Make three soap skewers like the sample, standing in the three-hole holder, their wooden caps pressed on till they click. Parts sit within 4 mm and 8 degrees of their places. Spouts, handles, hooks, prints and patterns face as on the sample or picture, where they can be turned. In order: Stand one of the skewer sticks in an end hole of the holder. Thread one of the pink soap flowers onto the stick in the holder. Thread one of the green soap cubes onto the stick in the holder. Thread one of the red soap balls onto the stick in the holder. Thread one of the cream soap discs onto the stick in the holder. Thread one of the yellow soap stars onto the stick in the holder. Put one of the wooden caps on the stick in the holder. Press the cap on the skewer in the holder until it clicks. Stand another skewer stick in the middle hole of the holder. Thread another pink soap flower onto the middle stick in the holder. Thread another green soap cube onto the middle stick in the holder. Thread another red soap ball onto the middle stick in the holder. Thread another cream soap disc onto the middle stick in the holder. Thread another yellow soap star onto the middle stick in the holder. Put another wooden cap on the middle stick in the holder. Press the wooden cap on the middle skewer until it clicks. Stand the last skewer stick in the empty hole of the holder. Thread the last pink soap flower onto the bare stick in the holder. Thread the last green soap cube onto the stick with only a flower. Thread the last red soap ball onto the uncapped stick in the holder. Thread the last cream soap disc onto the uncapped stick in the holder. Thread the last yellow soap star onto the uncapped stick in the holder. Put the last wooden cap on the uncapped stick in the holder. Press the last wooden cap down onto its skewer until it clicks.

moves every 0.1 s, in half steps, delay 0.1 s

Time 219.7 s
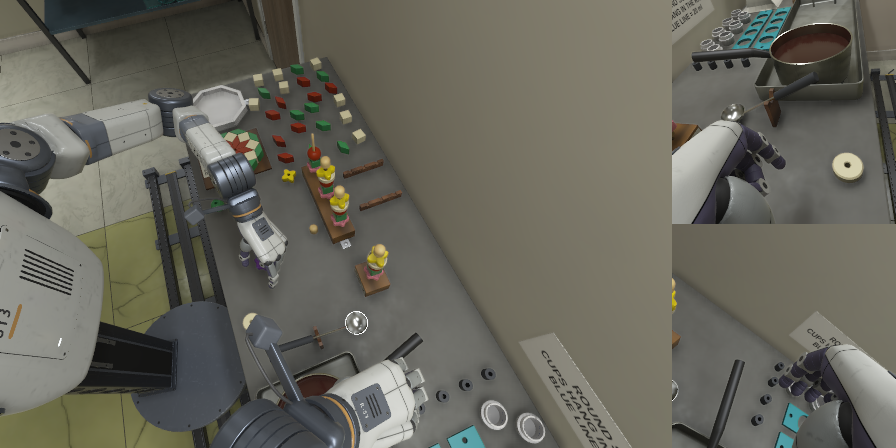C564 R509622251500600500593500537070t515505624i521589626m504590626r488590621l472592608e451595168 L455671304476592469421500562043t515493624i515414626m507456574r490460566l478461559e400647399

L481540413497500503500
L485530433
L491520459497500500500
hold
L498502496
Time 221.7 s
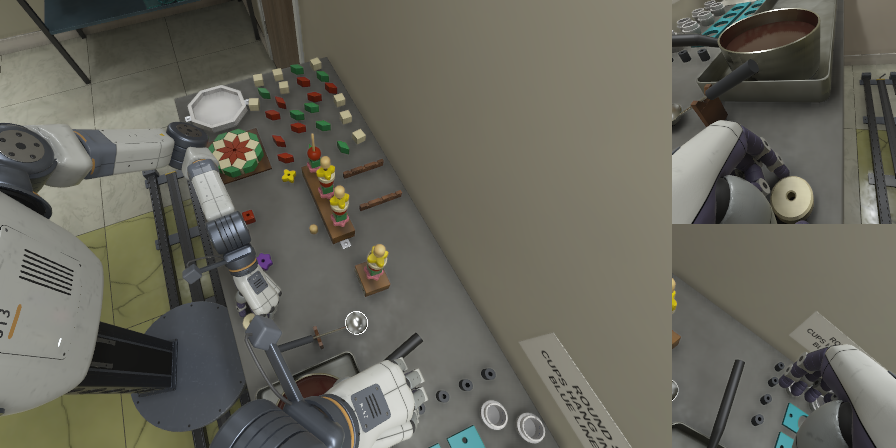C564 R509622250500600500593500537070t515505624i521589626m504590626r488590621l472592608e451595168 L450688285474591467421500562027t516484625i515426626m507456574r490460566l478461559e403660387

Lt499495500i500508499
L499500501t499497499i500506498
L499484501t500494499i501508498m500500498r500500497l500500498
L502462507m500500497l501500497
L513444533500496500500t500494499i500504499m500500497r500500497
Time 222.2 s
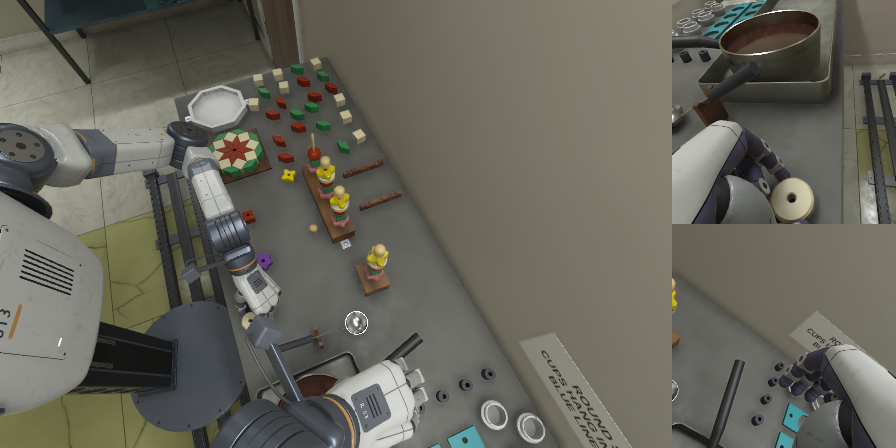C564 R509622251500600500593500537070t515505624i521589626m504590626r488590621l472592608e451595168 L450686285474591467421500562023t515482625i515431625m507456573r490460565l478461558e403660387

L523436561500492500500t500495499m500500497r500500497l501499498
L530438581500488500500m500500497r500499498l500499498
L530440586500488500500
L531444588500488500500
L534442587500486500500
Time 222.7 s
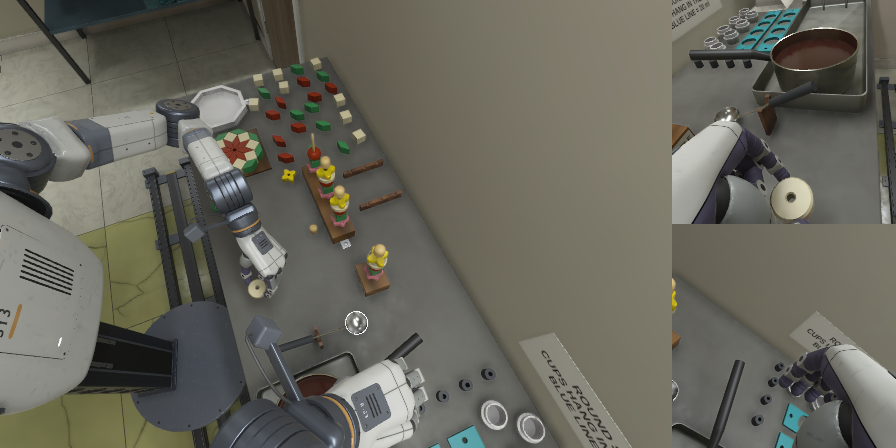C564 R509622251500600500593500537070t515505624i521589626m504590626r488590621l472592608e451595168 L457671302477591465417500555023t515482624i515430625m507456568r490459561l479460555e401650396

L534444587501486501500
L533442589500488500500
L531444588500488500500e475450534
L533442589500488500500
L533444589500486500500
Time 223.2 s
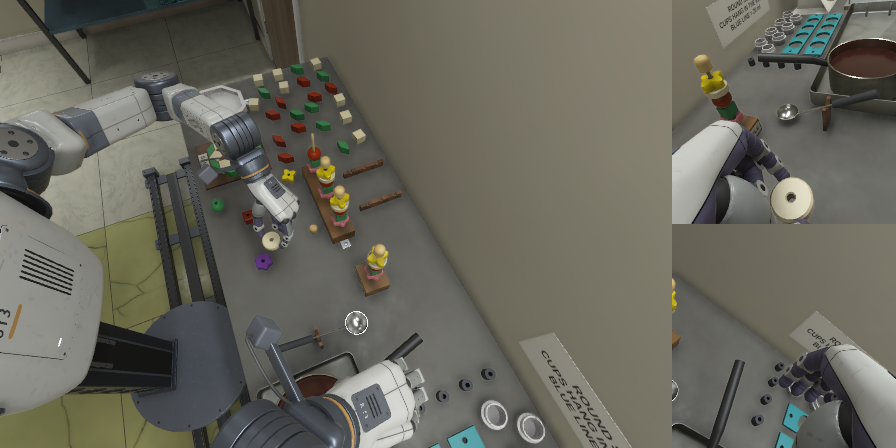C564 R509622251500600500593500537070t515505624i521589626m504590626r488590621l472592608e451595168 L464658321481591463411500546023t515482624i515430625m507456568r490459561l479460555e395638406

L533442589500486500500
L531442588500488500500
L531444588500488500500
L533444589501488501500
L534446590501486501500
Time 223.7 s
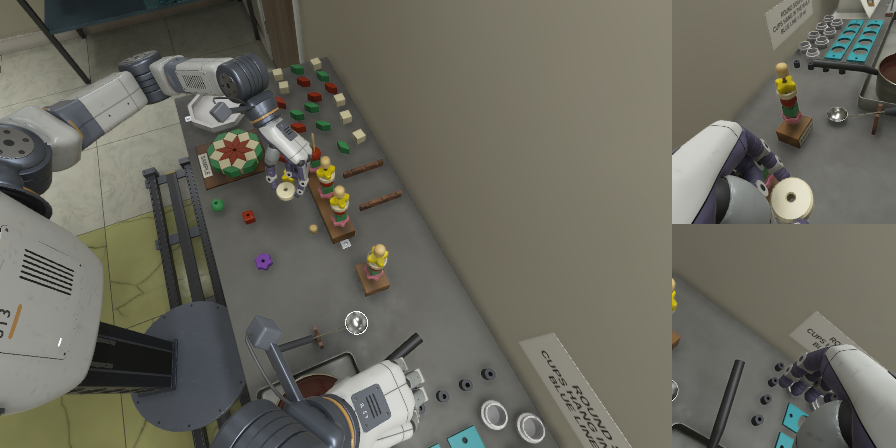C564 R509622250500600500593500537070t515505624i521589626m504590626r488590621l472592608e451595168 L473642346486591460406500535023t515482624i515430625m507456568r490459561l479460555e390629411

L534454593500486500500
L535464596500486500500
L535482599500486500500
L536498600500486500500
L536518597500486500500
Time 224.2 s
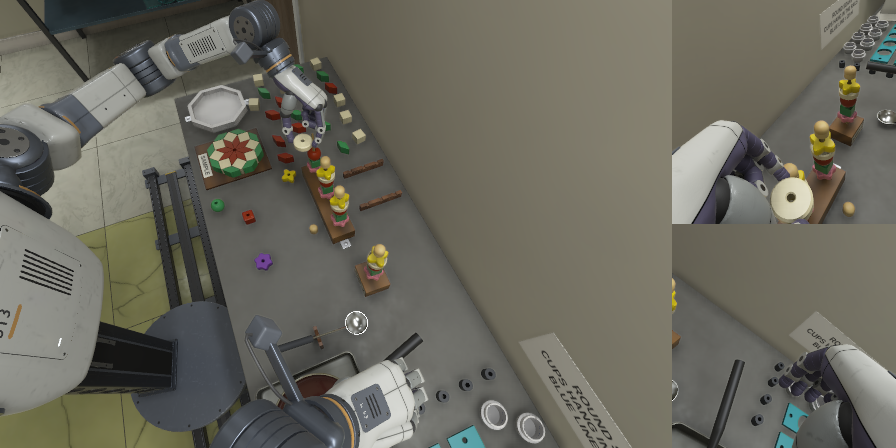C564 R509622250500600500593500537070t515505624i521589626m504590626r488590621l472592608e451595168 L482633368490591459403500524023t515482624i515430625m507456568r490459561l479460555e391624412

L534530590500486500500
L526532569501490499500
L518526549503492500500
L508514524t500494499i501506499r499499499
Lt500495500i501505500
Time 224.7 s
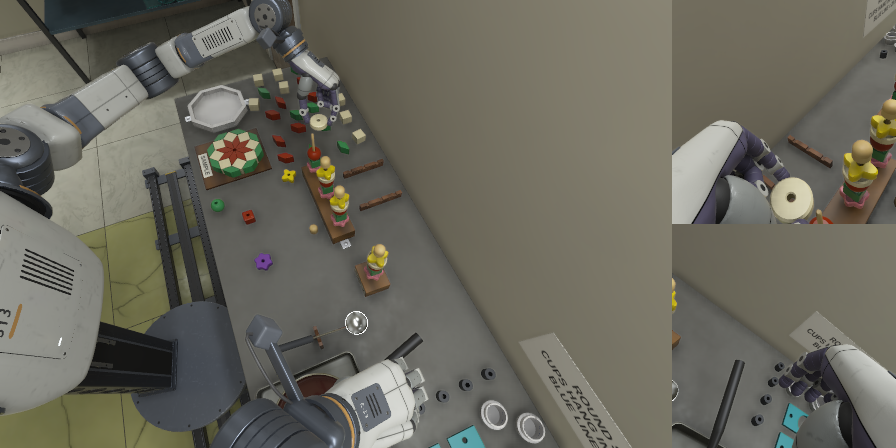C564 R509622251500600500593500537070t515505624i521589626m504590626r488590621l472592608e451595168 L489639387494591458401500515023t515482624i515430625m507456568r490459561l479460555e392625411

L500500500
L500500500i501505499
Lt500495499
L495502493
L485502478497500500500e481496507
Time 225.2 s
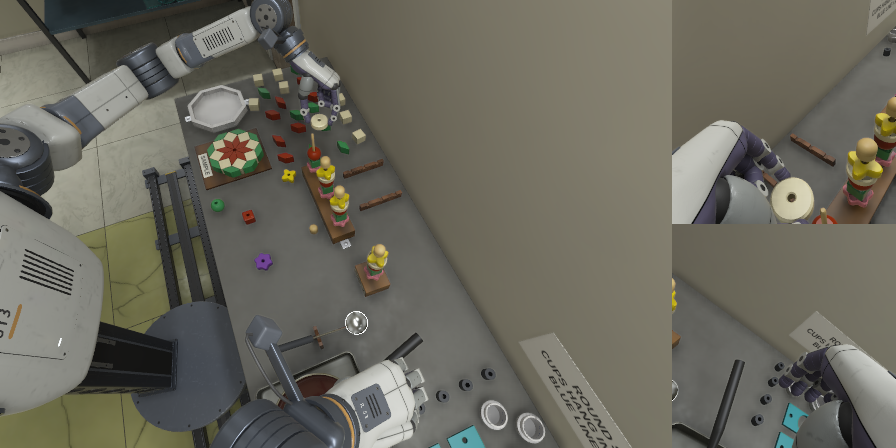C564 R509622251500600500593500537070t515505624i521589626m504590626r488590621l472592608e451595168 L489640388494591459401500514023t515482624i515431625m507456568r490458560l479460555e392625411

L479506470e474496508
L480510474497500500500
L488514484
L493516493
L496520499
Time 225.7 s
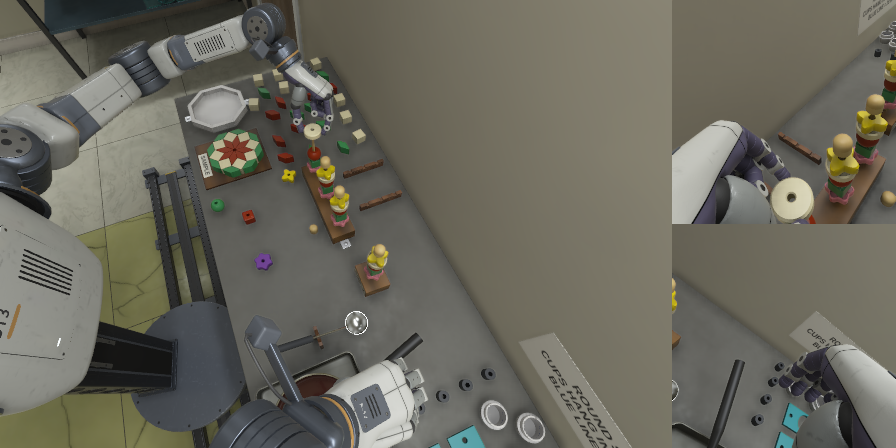C564 R509622250500600500593500537070t515505624i521589626m504590626r488590621l472592608e451595168 L485642383494590457401500514023t515482624i515430625m507456568r490458560l479460555e387625413

L496528502
L497540500
L500554500
L503554500
L503540500
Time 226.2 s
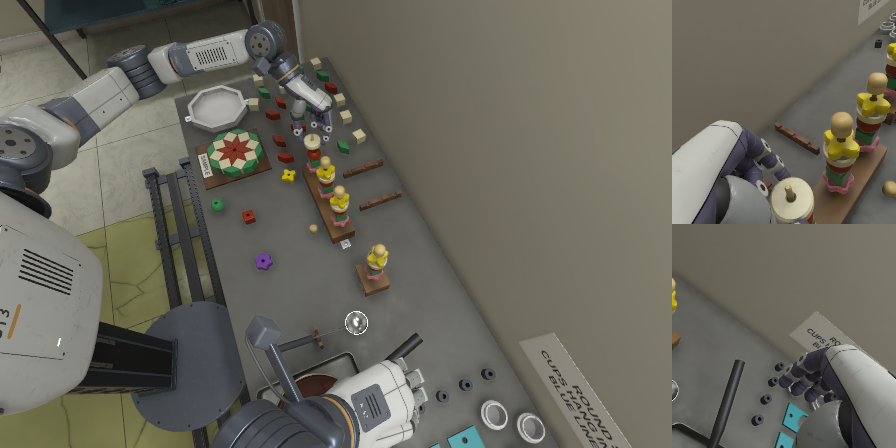C564 R509622250500600500593500537070t515505624i521589626m504590626r488590621l472592608e451595168 L485650383494590457401500514023t515482624i515430625m507456568r490458560l479460555e385627413

L503522500
hold
hold
hold
L500502500t500497500i500502500
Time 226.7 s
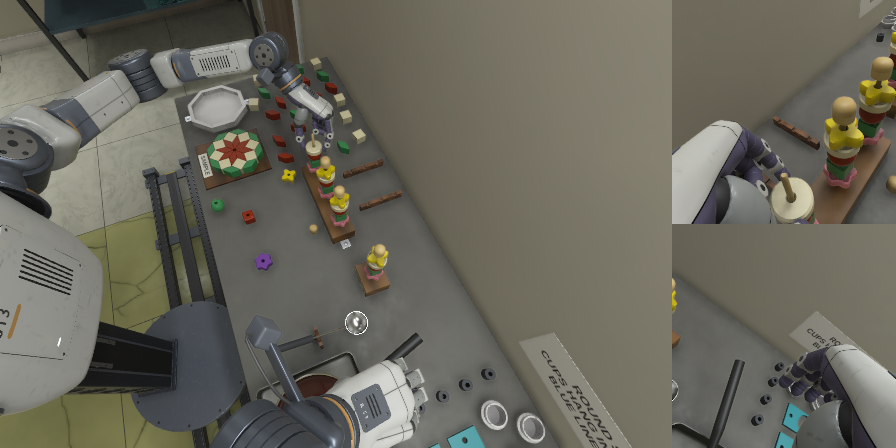C564 R509622250500600500593500537070t515505624i521589626m504590626r488590621l472592608e451595168 L485656383494590457401500514023t515482624i515430625m507456568r490458560l479460555e384629412

Lt501500500i500501500
Lt500502500i500498500
L500500503t500504500i500496500
L502492515t499508500i500489500m500500502r500500501l500500501
L503482532t499505500m500500504r500501503l500500502
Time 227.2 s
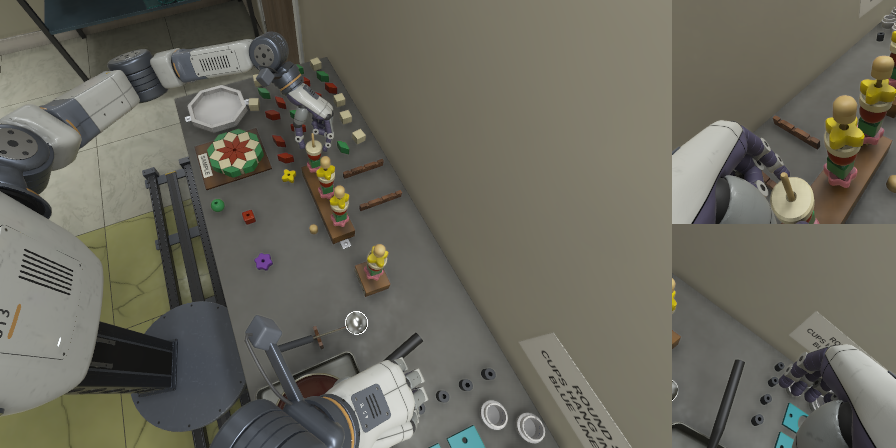C564 R509622250500600500593500537070t515505624i521589626m504590626r488590621l472592608e451595168 L485656383494590457401500514026t516484624i515428626m507456568r490458560l479460555e384629412

L498482541501492501500t500501500i500494500m500500504r500502503
L491488543501482501500m499500503r500501503l500500502
L478502534503472503500m499500502l500500502
L469514523506466503500t500499500r500500502
L464522516506462503500m500500501
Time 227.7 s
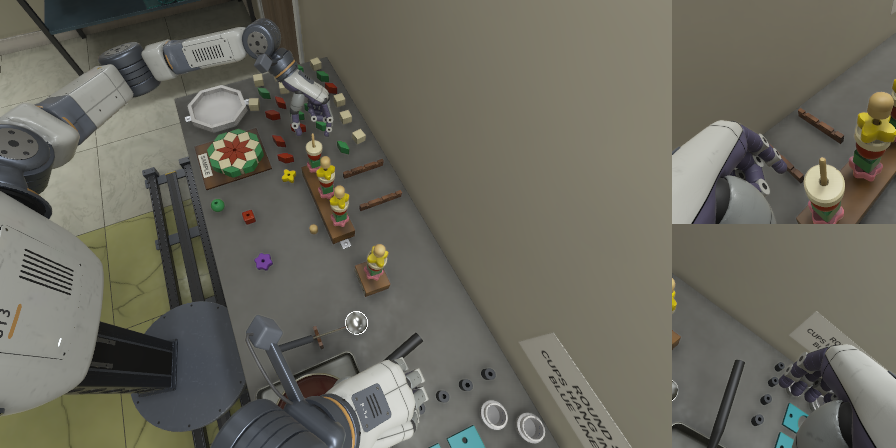C564 R509622251500600500593500537070t515505624i521589626m504590626r488590621l472592608e451595168 L483654392498591458400498500034t515487624i515419626m506456573r490460565l478460558e380626414

L465522515506460503500l501501501
L468522512506462503500
L469524507504462504500
L472526501504462504500
L473526497506460503500
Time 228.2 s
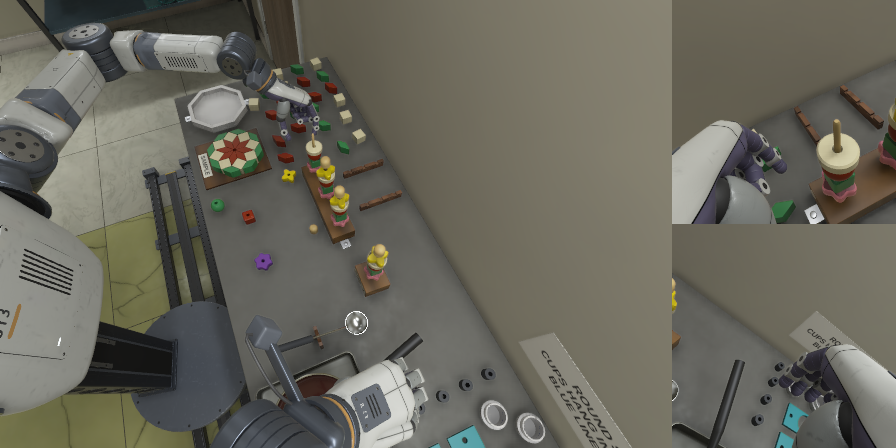C564 R509622251500600500593500537070t515505624i521589626m504590626r488590621l472592608e451595168 L476659395508593463405497470034t515487624i515419626m506456574r490460566l479461559e366618417

L477528493506460503500
L478528488504460504500
L481532483504462504500
L483532480504462504500
L486532477504460501500
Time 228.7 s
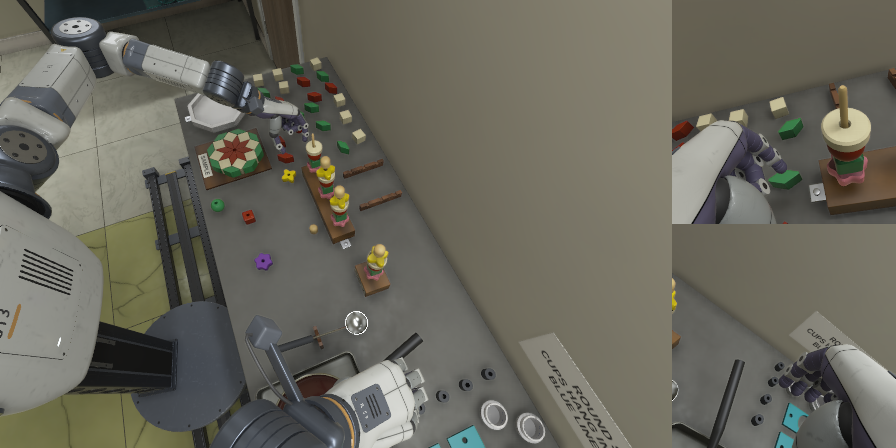C564 R509622250500600500593500537070t515505624i521589626m504590626r488590621l472592608e451595168 L470667393518595473422496437034t515487624i515419626m506456574r490460566l479461559e362615417

L486532477506460503500
L485534475506460503500
L486534477504460504500e535544491
L486534477504462504500
L486530477506464503500
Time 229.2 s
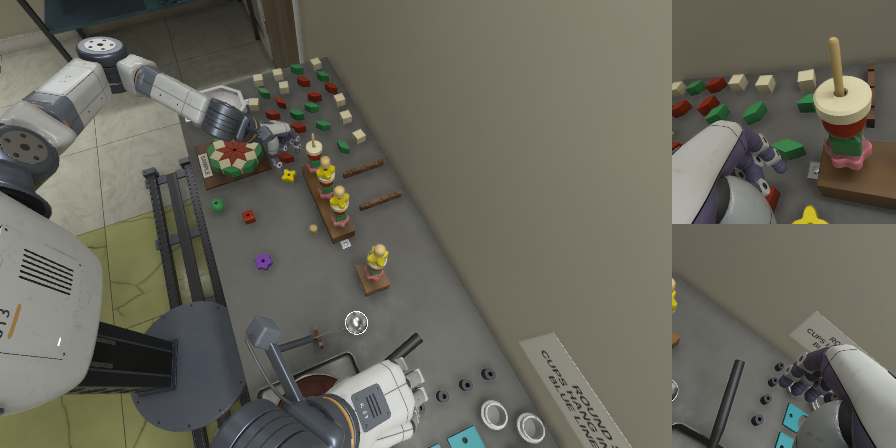C564 R509622251500600500593500537070t515505624i521589626m504590626r488590621l472592608e451595168 L466675388523596484448498415034t515487624i515419626m506456574r490460566l479461559e368624416

L488526481504470501500
L492518488503480503500
L497510494501490501500
hold
L500500500
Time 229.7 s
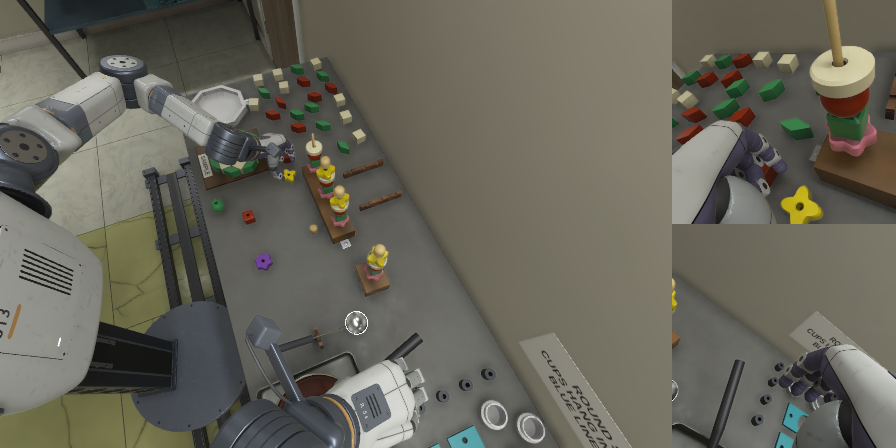C564 R509622251500600500593500537070t515505624i521589626m504590626r488590621l472592608e451595168 L464680385525597491465500406034t515487624i515419626m506456574r490460566l479461559e375633413

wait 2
L500512500t500495500i500505500
L499524499
L499532499i500505500
L500530500t500496500i500506500
L500526500t500496500i500506500
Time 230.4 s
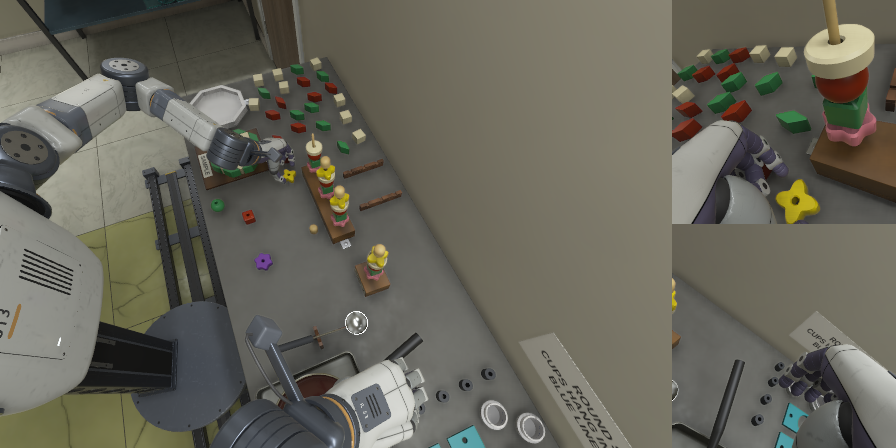C564 R509622251500600500593500537070t515505624i521589626m504590626r488590621l472592608e451595168 L464684384525597491465500406027t515483624i515424626m506456574r490460566l479461559e374635412

L500520500i500506500
Lt500496500i500507500
L500504500t500496500i500507500
Lt499496500i500507500
Lt499500500i500503499
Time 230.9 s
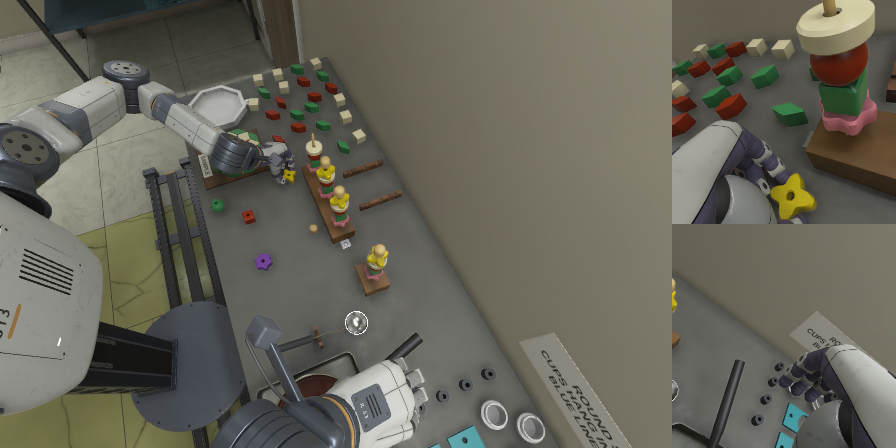C564 R509622250500600500593500537070t515505624i521589626m504590626r488590621l472592608e451595168 L464688384525597491465500406017t516477625i515433626m506456574r490460566l479461559e374636412

Lt500495499i500506498
L500496500t501490498i501509497m500500497r500500497l500500498
L501478501t502487497i502511497l501500497
L502454504m500500497r500500497
L505430515i501511497m500500497r500500497l501499498
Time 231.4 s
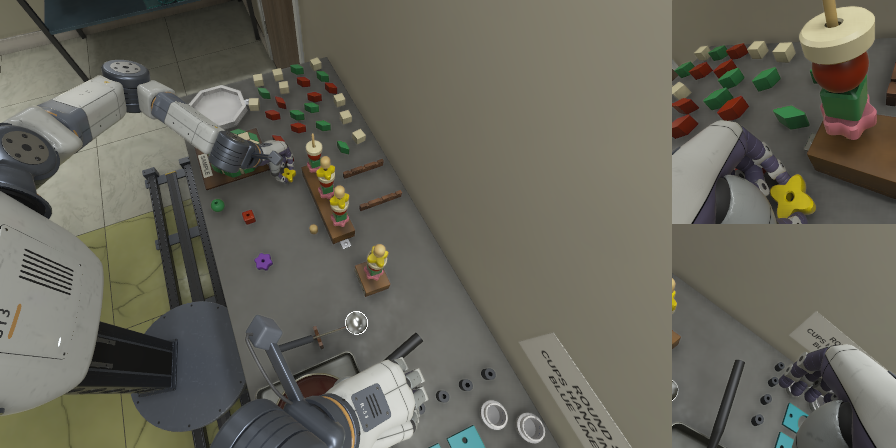C564 R509622251500600500593500537070t515505624i521589626m504590626r488590621l472592608e451595168 L464685385525597491465500406014t515475624i516436625m506456571r490460563l479461557e374636412

L510412528499502501500m500500497l501500498
L517402537t501493499i500508498m500500497r500500497l500500498
L520400537500504500500t501496499i500505499m500500497r500500497l500500498
L527398527i501505499m500500497r500499498
L532396513500504500500m500500499r500498499l500499499e538484499
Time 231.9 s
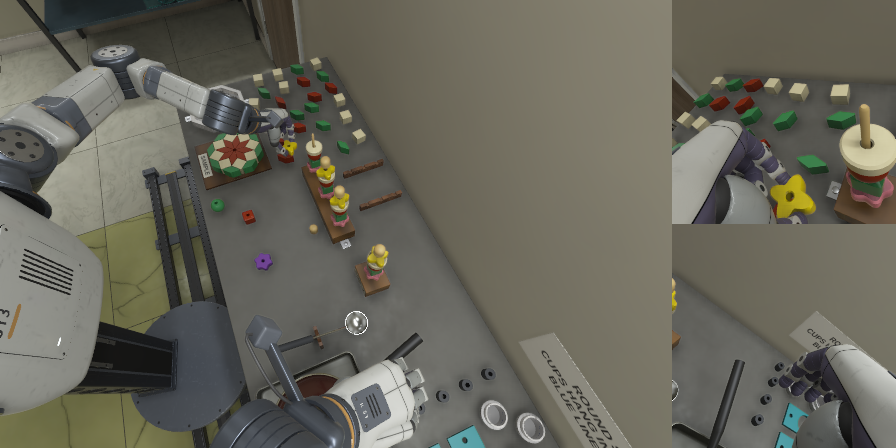C564 R509622251500600500593500537070t515505624i521589626m504590626r488590621l472592608e451595168 L467665391524597490464500407014t515476624i515436625m506456567r490461560l479460554e375628414

L539402492500504500500l500499500e562494491
L543412479e573500485
L538432475500502500500
L527454479500502500500
L514478488
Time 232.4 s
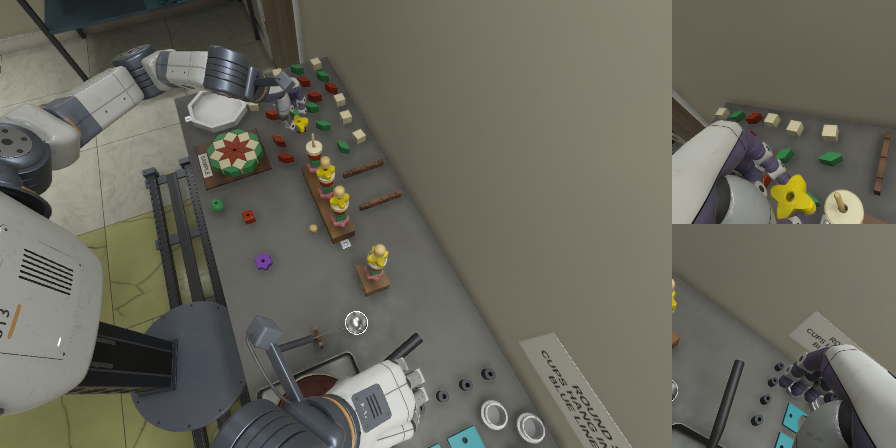C564 R509622250500600500593500537070t515505624i521589626m504590626r488590621l472592608e451595168 L476642390524597490461500408014t515476624i515436626m506456566r490459559l478459553e389626412

L504492496
hold
hold
hold
L512502492500502500500
L525504482
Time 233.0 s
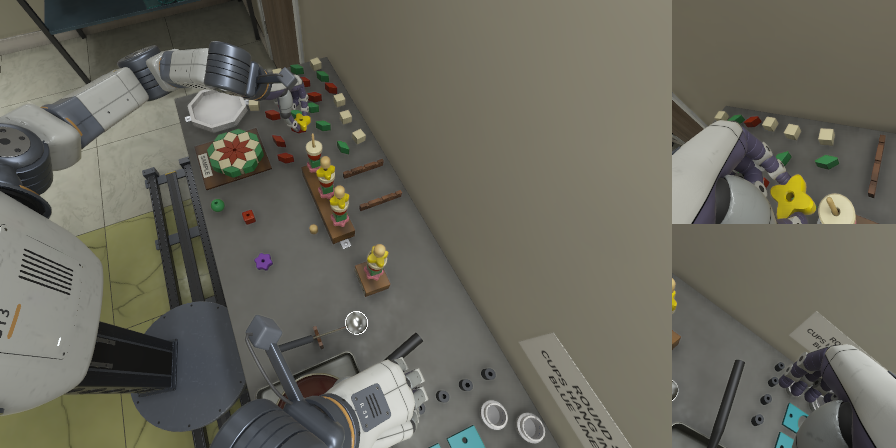C564 R509622251500600500593500537070t515505624i521589626m504590626r488590621l472592608e451595168 L478639388524597490461500408014t515476624i515436626m506456566r490459559l478459554e392626411

L533506476500504500500t502495500i500505499m500500501r500500501
L530508476
L519512485
L505514494
L499518499
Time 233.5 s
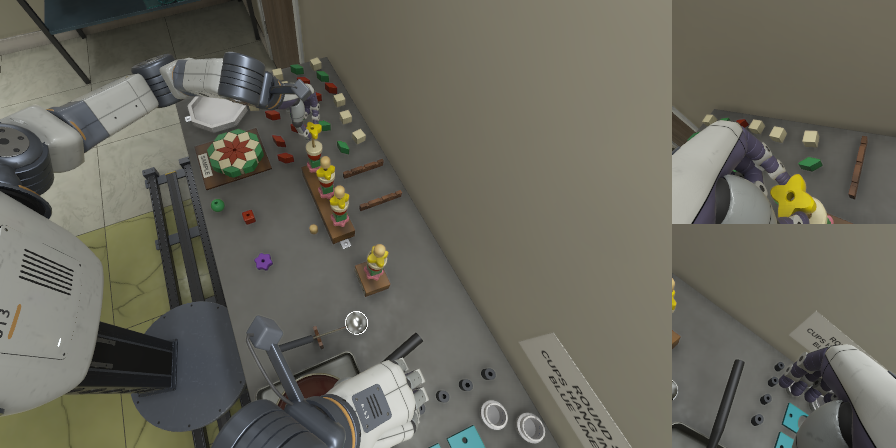C564 R509623250500600500593500537070t515505624i521589626m504590626r488590621l472592608e451595168 L484641383523597489459500409015t516476625i515436626m506456567r490459560l478459554e399629408

L494522500
L493528502
L490530502
L488532505
L486528506
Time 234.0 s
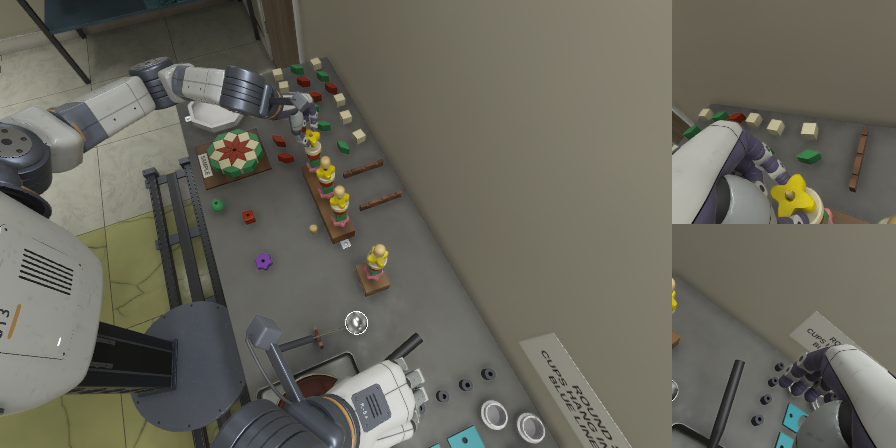C564 R509622250500600500593500537070t515505624i521589626m504590626r488590621l472592608e451595168 L483648383524597489459500409014t516476625i515436626m506456567r490459560l478459554e396631408

L489520503
L497508500
L508502497
L514502494
L514504494
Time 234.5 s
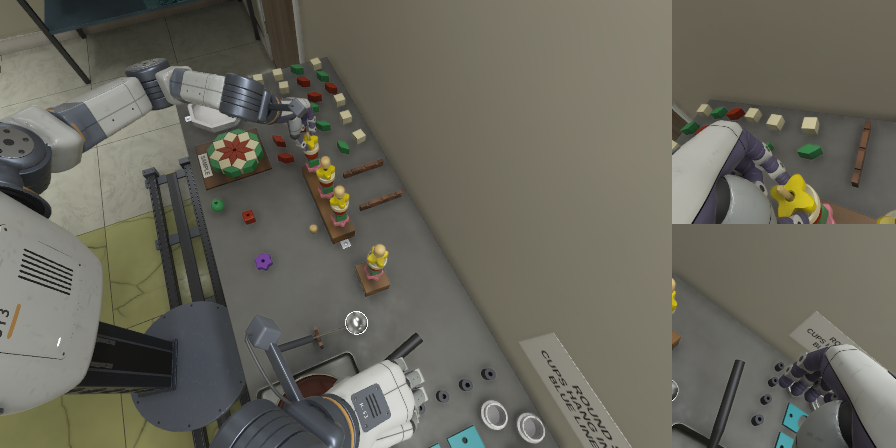C564 R509622250500600500593500537070t515505624i521589626m504590626r488590621l472592608e451595168 L482651384524597489459500409014t516476625i515436626m506456567r490459560l478459554e393632409

L510506495
hold
hold
Lt500495499
hold
hold
